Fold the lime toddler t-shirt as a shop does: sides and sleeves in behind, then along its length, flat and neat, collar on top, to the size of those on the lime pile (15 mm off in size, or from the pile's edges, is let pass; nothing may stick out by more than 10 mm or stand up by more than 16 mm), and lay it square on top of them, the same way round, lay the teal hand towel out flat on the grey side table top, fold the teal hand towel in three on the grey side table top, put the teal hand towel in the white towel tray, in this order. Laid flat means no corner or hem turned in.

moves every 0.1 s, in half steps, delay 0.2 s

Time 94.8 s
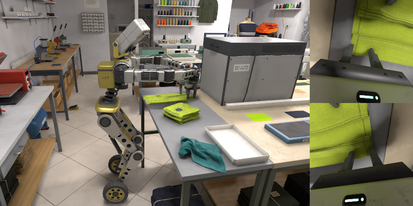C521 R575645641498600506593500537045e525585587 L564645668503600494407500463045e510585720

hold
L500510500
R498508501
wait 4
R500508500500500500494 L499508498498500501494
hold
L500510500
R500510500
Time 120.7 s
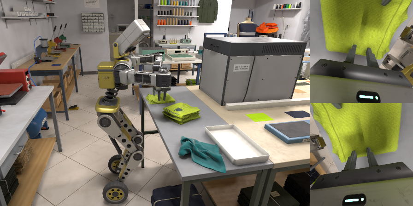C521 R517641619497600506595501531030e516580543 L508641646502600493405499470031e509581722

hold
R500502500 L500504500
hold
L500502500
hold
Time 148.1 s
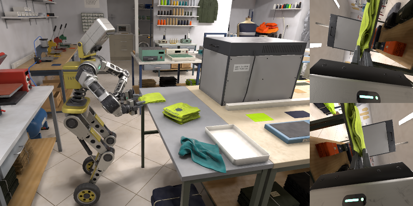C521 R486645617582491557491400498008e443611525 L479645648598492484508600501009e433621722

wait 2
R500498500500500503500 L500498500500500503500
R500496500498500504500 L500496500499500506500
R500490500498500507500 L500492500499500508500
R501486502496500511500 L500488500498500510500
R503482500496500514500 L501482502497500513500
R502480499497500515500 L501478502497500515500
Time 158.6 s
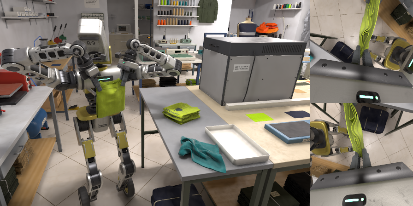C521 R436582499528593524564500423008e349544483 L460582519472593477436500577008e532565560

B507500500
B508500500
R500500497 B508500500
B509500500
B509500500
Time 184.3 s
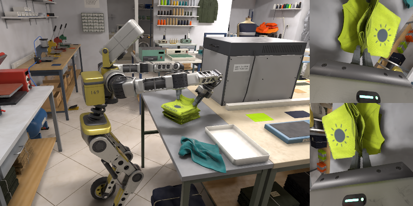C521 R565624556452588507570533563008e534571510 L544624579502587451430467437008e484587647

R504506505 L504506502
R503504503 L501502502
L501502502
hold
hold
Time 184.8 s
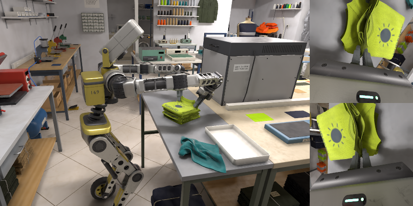C521 R567627557452587506570534563008e534574513 L546627581502587451430466437009e484589646

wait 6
R503500500 L503500503501502502500
R505500503501500502500 L504502505
R505502506 L507502505
R505502506 L508502506
R505502506 L507500505
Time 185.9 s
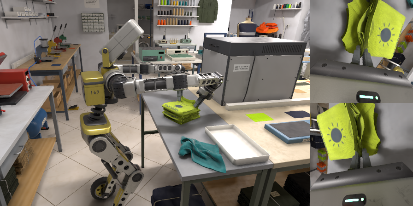C521 R568627558451587507570534563008e534574515 L546627581501587451430466437009e485589645

R507502505500502500500 L505502506
R505504503 L505506506
R504506502 L504508505
R503506503 L504506502502500499495
L503504500502500499495
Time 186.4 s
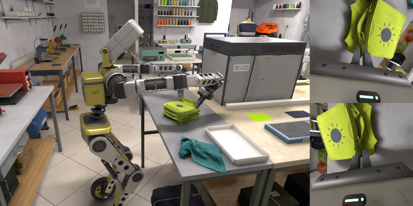C521 R569627559451587507570534562008e534575517 L548627583501587451430465438009e485589645

R501502502500500500495
R503502500500500500495 L501506502
hold
hold
hold
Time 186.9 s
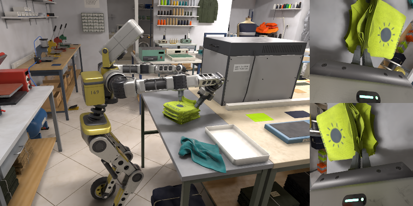C521 R569627559451587507570534562007e534576518 L548627583501587451430466438007e485589645

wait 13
R501502502500500500505 L503504503501500502505
R503500500500500497500 L503502503503500500500
R503496500502500496504 L503498500503500497503
R501492502503500495500 L503494500503500495500
R503494503502500496508 L504494502503500495508
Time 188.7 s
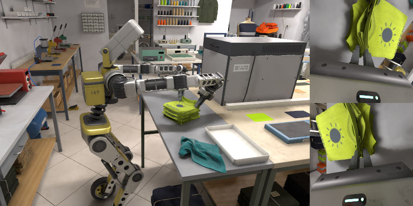C521 R569627559452587508571533563016e534575517 L548627583501588452430467437016e485588645

R504496502502498496500e499488498 L504494505503500497500
R505496503505498496500 L504494505503500497503
R504494505506500495500 L505496503505500493500
R504496505506500492505 L505498503506500492503
R505496503506500492500 L505496506506500492500
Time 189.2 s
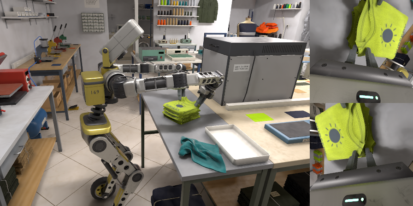C521 R570626560455589510571529564024e534573516 L549626584504589455429471436027e485587645

R507498505506500492503 L505496506506500492500
R508498506506500492500 L508498506508500491500
R508498506508500491500 L508498506508500491504
R509498508508500491500 L508498506508500491500
R509498508508500491500 L509498508508500491500
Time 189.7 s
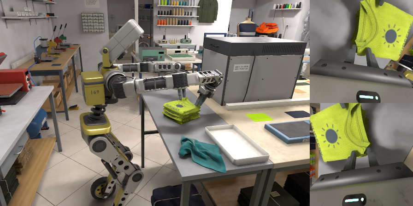C521 R572625562463591516573518566032e534571511 L551625586513591461426482435034e485585646

R510498510508500491500 L510498510508500491500
R513498513510500490500 L513498513508500491500
R514498514510500490500 L516498513510500490500
R517498515510500490500 L517500515510500490500
R517500515510500490500 L517500515510500490500
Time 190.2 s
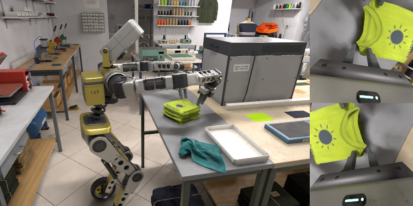C521 R575624565471593524574506567032e533571508 L554625589521593469425495434034e484583647

R517500515510500490500 L517498515510500490500
R517498515510500490500 L517498515510500490500e500486500
R517498515510500490500e499494498 L516498513510500490500
R514498514510500490500e498494494 L514496514510500490500
R512494511510500490500 L512496511508500491500
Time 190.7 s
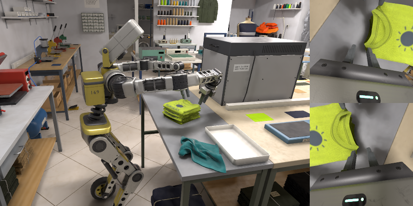C521 R579624568480593531574494567032e533572507 L558624592529593477425507434034e484581647

R511490507508502491500 L510492510508500491500
R509486508506500492500 L509486508506500492500
R508478509505500493500 L508476506505500493500
R508470506505500493500 L508470506506500492500
R505464503508500494500 L507464505506500492500
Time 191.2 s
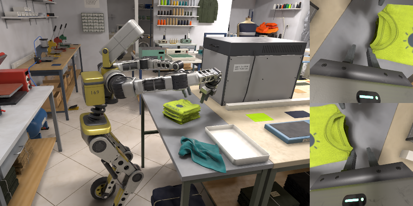C521 R582622571487591538573482566032e533570505 L561622595537592483426517435034e484579647

R505464503508500494500 L504464505506500495500
R503478503 L501478502503500497500
R501492502
R500500500 L500500500
hold
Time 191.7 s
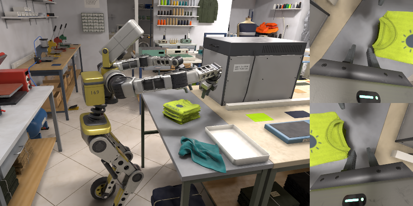C521 R584614572492590543572476565032e532568503 L563614596541590487427524436034e484574647

hold
hold
hold
R499500498
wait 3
R492500494 L491500492
R480500485497500500500 L480498482501500502497
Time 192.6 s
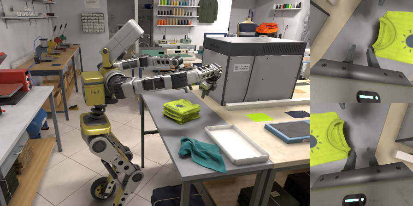C521 R583614572492590543572476565032e532568503 L563614596541590487427524436034e484574647

R463496471496500501500e486484455 L468496470500500503500
R452494460494502502496 L453496455498500507500
R440494451493502504500 L444494447499500508500e501484492
R434496448493502504493 L439494441499500508495e503482487
R436496447493502504500 L440496443498500510500e503488487
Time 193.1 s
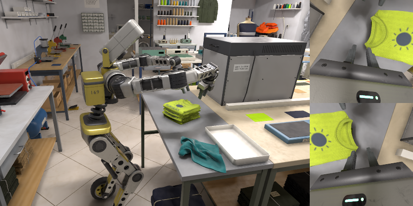C521 R575613565492591540573479565028e528565490 L554613588538592487427521435031e483572646

R440498451490500503500 L445498445498500510500
R445498457490500503500 L450498451498500510500
R448498462491502505495 L455498454498500510495
R454498465491502505500 L462498459499500508500
R459500469490500503500e481494477 L466500461499500508497
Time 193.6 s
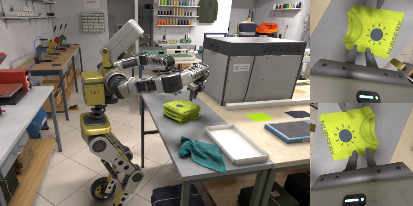C521 R558612552490594532574486565020e520565475 L539612574530594485425514435020e485570642

R464500475491500502500 L471500467498500510500
R468502482493502504497 L477502472498500510500
R472508484491502502500 L481508474499500508500
R474516487491500502500 L483516475499500508500
R476524489491500502500 L484526480499500508500
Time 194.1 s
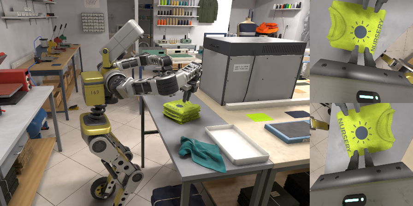C521 R549612545488596525576492565017e517564470 L532612565523596484425507435018e486570637

R480530491491500502500 L489530483502500509500e504508486
R487530493491500502500 L493530488502500509500
R493528495493500501500 L496528493501500507500
R497526500 L497528497
R498524501 L500524500
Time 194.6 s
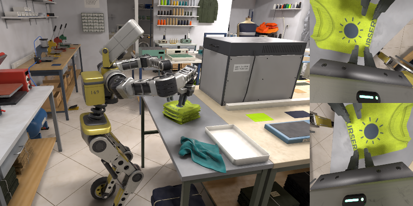C521 R543620542487598517576499565017e516566469 L528620559515598485424501435018e488573632

R500524500 L500522500
R500522500 L500522500500500500497
R500518500500500500497 L500518500500500500508
R500512500 L500512500
hold
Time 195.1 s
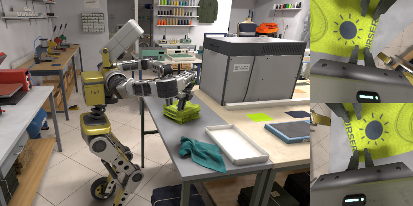C521 R542625542487598516576500565017e517568469 L528626559514598485424500435015e489576632

R500502500 L500502500
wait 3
R502502499 L501502502
R502504499 L501504502
hold
R500504500 L500504500
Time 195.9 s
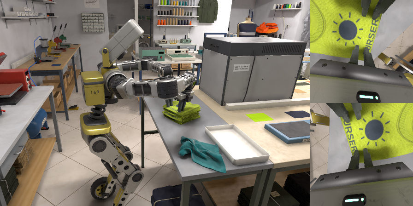C521 R542627542487598516576500565014e517568469 L528627559514598485424500435015e489577633

hold
hold
hold
L501500502
R502494499 L501496502
R502488499 L501488502
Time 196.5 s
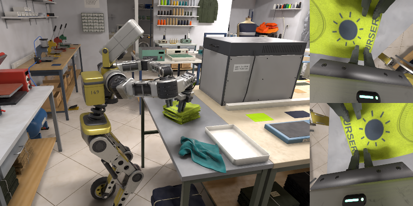C521 R542628542487598516576500565014e517569469 L528628559514598484424500435015e489577633

R502478499 L500478500
R502470499498500501504 L498470501498500501503
R502466499e497482503 L497468503
R503466497500500500504 L495466504500500500505
R505466491 L491466505
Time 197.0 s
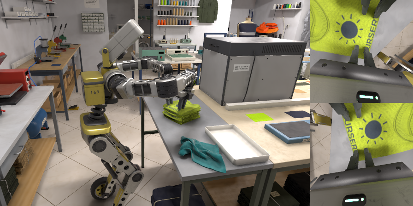C521 R543622542486598515576501565018e517567469 L528622560513598484424500435019e488575633

R506466482500500500504 L485464507500500500504
R508462478 L479462512e493476513
R510460474500500500504 L474460516500500500504e490472519
R512458467 L470458517e490474519
R512460467 L470460517e489480522
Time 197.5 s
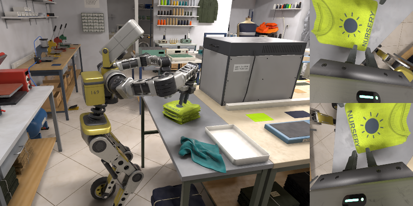C521 R544612538487598516576500565030e515565468 L524613562514598484424500435030e487570635

R508474481 L480476511e493484511
L493492504e497494505
L500500500
R500502500
hold
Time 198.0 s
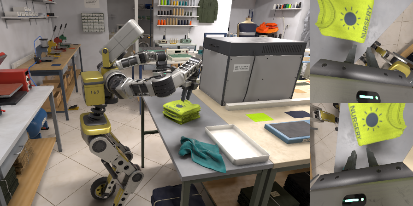C521 R546606532486598516576500565030e513564466 L519606565514598484424500435030e485565639

hold
R501500504500502500500 L502500506501504502500
R502500512499506498500 L503500516501506502500
R502498524497512500500 L507498533503512500500
R502498534496516498500 L511498548503518500503
R505498545496520498500 L514498558504520502500
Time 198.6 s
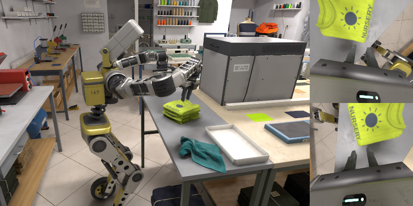C521 R547606533487598516577500563030e513564466 L519606566513598484423500436030e485566640

R506498549496524498500 L516498564505522503500
R505496550496526498500e516472539 L516496567506526501500
R505496550496524498503 L514496568506526501500
R505496550496524498500 L514496568505524503500
R505498550496526498500 L517498569505524503500
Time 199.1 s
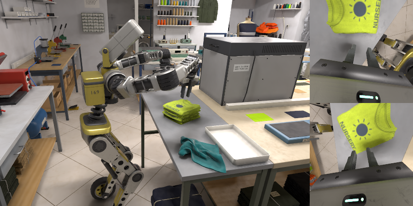C521 R548605545491599514588502547030e518558475 L523605582508599486412501453033e481568649

R505498550495526497500 L517498569506526501500
R505496550495524497500 L516496567506526501500
R505496550496524498500 L516496567507524502500e487494519
R506498549496524498500 L516496567505524503503
R505498545496522498500 L514496561504522502500
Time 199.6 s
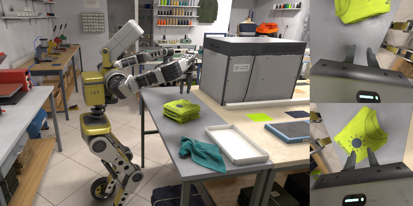C521 R549604559496599510597501525033e522553487 L527604601504599489403501476033e477570657

R503498539496518498500e503482542 L512498552504520502500
R503498526499514498500 L509498536503514500500
R503498516499508498500 L505500522503508500500
R501500507500504500500 L502500509
hold
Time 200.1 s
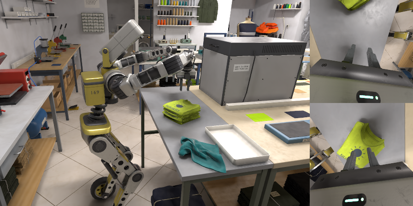C521 R550604570500600507600500506033e524548499 L530603616500600492400499494036e475570661

hold
hold
hold
B500500498
B500500494
B500500489
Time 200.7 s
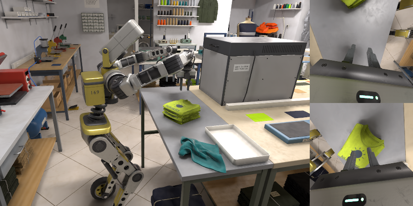C521 R550604571500600507600500504033e524548500 L531603617500600493400499496036e475570661

B500500483
B500500476
R500500497 L502500499 B500500470
B500500464
L500500500500502500500 B500500459
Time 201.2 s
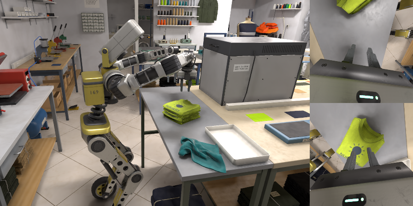C521 R551604563500600507600500498033e519548493 L534603610499600493400499502036e482570657

L499500498 B500500454
B500500449
B500500444
B500500439
B500500435
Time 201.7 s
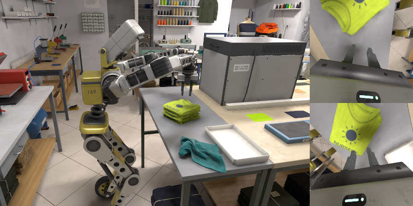C521 R549604541501600507598500481033e505548477 L541603591498600493402499520036e499570645

R499500498 L502500499 B500500431
B500500428
B500500425
B500500422
B500500420
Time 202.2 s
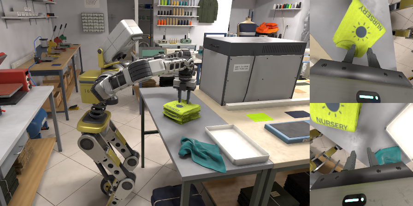C521 R541604514503600507591500459033e486548462 L545603564497600494409499542036e514570628

B500500418
B500500417
B500500416
B500500415
B500500415
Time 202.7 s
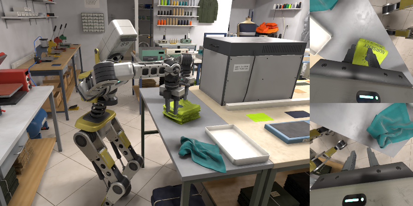C521 R522604481505600505574500433033e453548449 L540603528495600496426499567036e531570598

B500500415
B500500416
B500500418
B500500419
R500500500 B500500421
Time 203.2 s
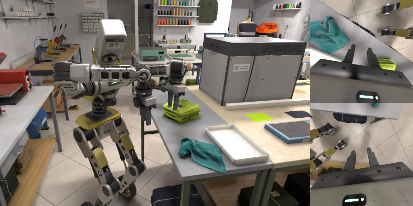C521 R488604453506600503546500411033e409548447 L521603490494600498454499589036e537570556

B500500424
B500500427
B500500430
B500500434
B500500438
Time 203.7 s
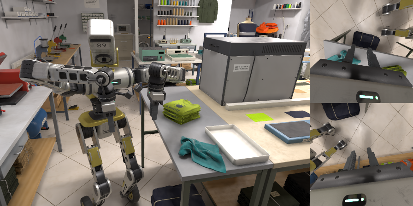C521 R454604440507600501519500402033e377548457 L497603466493600500482499598036e531570525

B500500442
B500500447
B500500452
R503500500 L501500502 B500500457
B500500462
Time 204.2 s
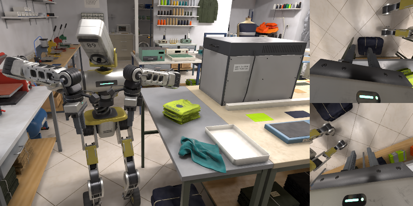C521 R426604437507600500497500400033e356548470 L474603453493600501504499600036e521570504

B500500468
B500500474
B500500480
B500500486
R502500499 L503500500 B500500492
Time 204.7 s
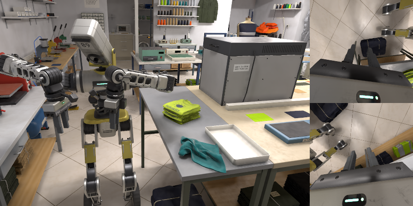C521 R411604438507600499484500401033e346548479 L460603448494600502517499599036e514570493

hold
B502500500
B505500500
R500500500 B508500500
B509500500
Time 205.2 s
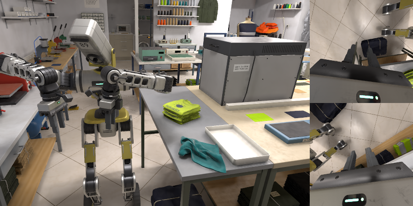C521 R409603438507600499482500402033e346548479 L458603447493600502519500598036e513570491

B508500500
B507500500
B505500499
hold
hold
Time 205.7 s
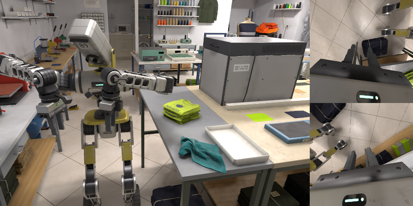C521 R410603434507600499482500402033e346548475 L459603443493600502519499598036e514570488

hold
B494500502
B488500504
hold
hold
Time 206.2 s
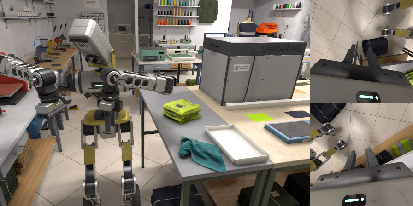C521 R410604434507600499482500402033e346548476 L459604443493600502519499598036e514570488

hold
hold
hold
hold
hold
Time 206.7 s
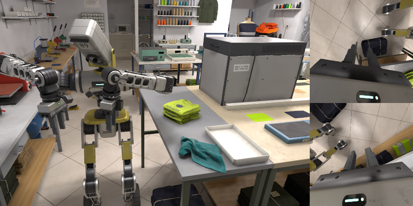C521 R410604436507600499483500402033e346548477 L459603445493600502518499598036e514570491

hold
hold
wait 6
B500500496
B500500483
B500500466
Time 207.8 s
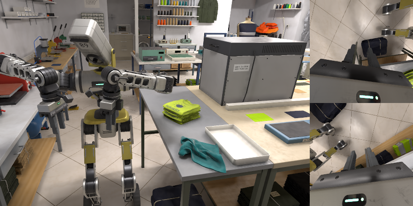C521 R410603436507600499483500402033e346548477 L459603445493600502518499598036e514570491

R497500500 L497500500 B500500451
R496500501 B500500441
L497500500 B500500436
B500500436
B500500443
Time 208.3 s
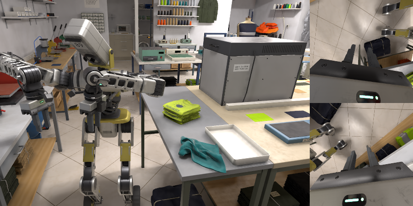C521 R387603442507600498464500407033e332548494 L437603441494600503536499593036e499570475

B500500455
B500500471
R502500499 L503500500 B501500487
R503500497 L504500499 B510500498
B523500502
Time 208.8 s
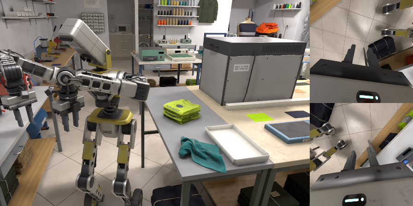C521 R370603449506600496451500413033e323548509 L419603441495600504550499587036e486570466

B532500501
B530500500
B517500500
B507500506
B508500520
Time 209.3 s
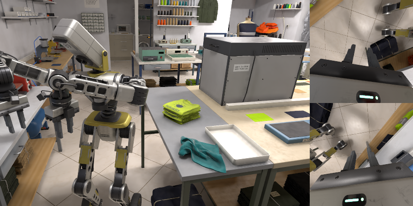C521 R369604435506600497451500413033e322548495 L418604428494600504549499587036e485570453

R503500500 B517501538
L503504495 B525501553
B530502562
R502500499 B532502566
B532502565
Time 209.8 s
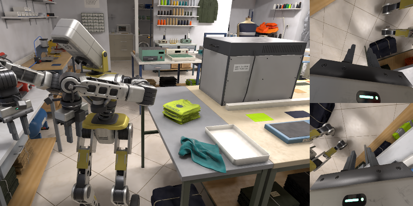C521 R383604421507600497463500407033e327548478 L433604420494600503538499593036e494570453

B529501559
B524501548
B516501534
R497498503 L498498501 B508500517
B506500504
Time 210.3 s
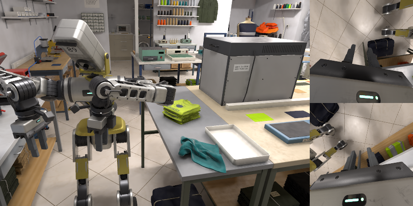C521 R412604398507600499485500401033e347548438 L461604409493600502516499599036e515570456

L496498501 B516500498
B531500498
B545500499
B554500500
B559500500
